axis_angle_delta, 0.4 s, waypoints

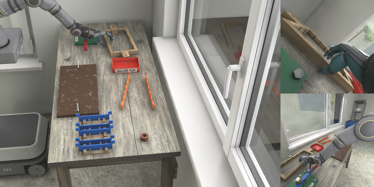R 684 113 25, 48 6 -88, 87 13 48, 37, tips 11 13 104, 20 63 105, 5 64 105. Base. Camera 626 -1922 1151, 10 79 -60, 99 -12 1

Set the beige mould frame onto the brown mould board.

position: -0.1 0.3 -0.3; rotation: 0.90 -0.13 -0.42 0.2; gripper: 3.1; thumb: 0.3 0.4 0.0; index: 0.0 -0.6 0.0; middle: 0.0 -0.6 0.0
base: 0.0 0.0 0.0
